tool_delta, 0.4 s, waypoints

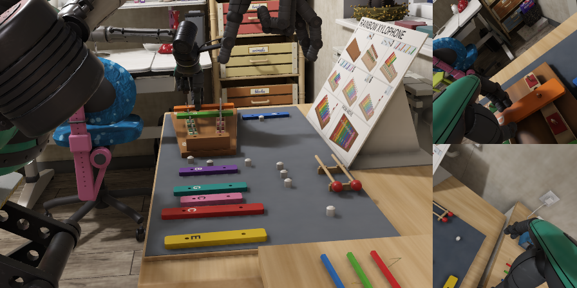R 63 112 772, 0 100 0, 100 0 5, 96, tips 15 -12 123, 24 105 124, 6 106 125, -10 40 67, -21 39 60. L -69 345 1493, 1 100 3, 3 3 -100, 23, tips 15 -28 124, 24 -67 125, 7 -66 125, -10 -43 56, -22 -42 51. Camera 403, -2 29 96, 100 5 0

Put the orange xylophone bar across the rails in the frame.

R500500500t500500500i500500500m499500500r500500500l500500500 L500500499500500500503t500501500i500499500m500499500r500500500l500500500
